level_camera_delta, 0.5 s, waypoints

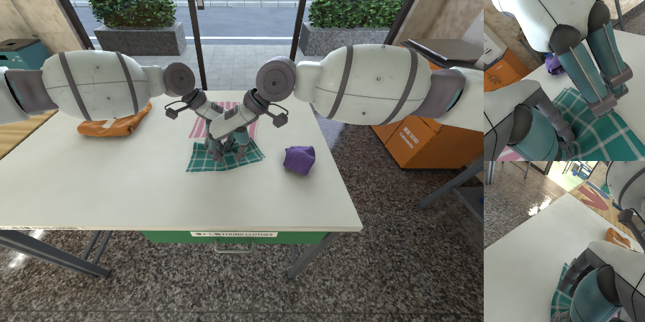R -38 402 381, 0 100 0, -100 0 0, 34, tips 21 31 153, 30 85 155, 6 86 155. L -58 450 478, 2 100 0, -100 2 1, 0, tips 21 -43 152, 31 -60 154, 6 -60 152. Base. Head 0 48. Camera 1270, 0 74 67, 100 0 0

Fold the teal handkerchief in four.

R491506503500500500501t500499500i500500500m500500500 L500504500500500500500t504468487i497521490m500509497 B500500500
